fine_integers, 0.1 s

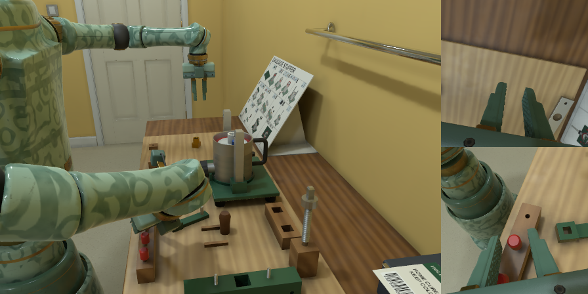R 351 -221 71, -35 61 -71, 86 50 0, 34. L 524 399 159, 1 0 -100, 100 -3 1, 22. Base. Camera 412 -822 485, 14 91 -39, 99 -15 -1
35093,-22139,7067,-12039,-20922,-5004,3375,52391,39864,15874,22518,21861,124,2157,0,0,0

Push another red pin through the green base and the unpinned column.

35135,-22139,7025,-12052,-20924,-5013,0,52400,39891,15858,22518,21864,118,2157,-14,0,1
